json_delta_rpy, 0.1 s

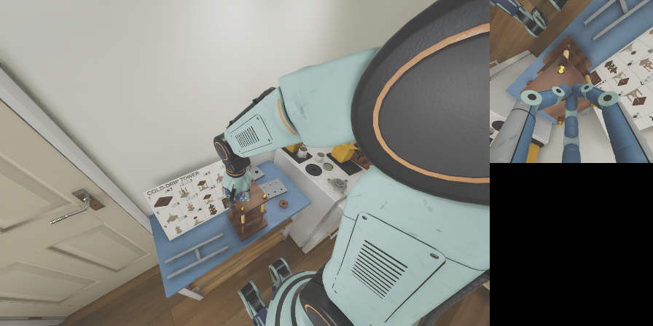R 323 15 301, 1 -4 -100, 95 31 0, 2, tips 0 -10 146, 8 5 147, -7 4 147. Base. Camera 44 167 811, 58 -37 -73, -54 -84 0

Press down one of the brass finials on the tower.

{"arm": {"position": {"x": -6.8, "y": -0.1, "z": -0.9}, "rotation": {"roll": 0.4, "pitch": 0.1, "yaw": 0.0}, "grip": 0.00, "thumb": {"thumb_x": 0.0, "thumb_y": 1.6, "thumb_z": 0.1}}}
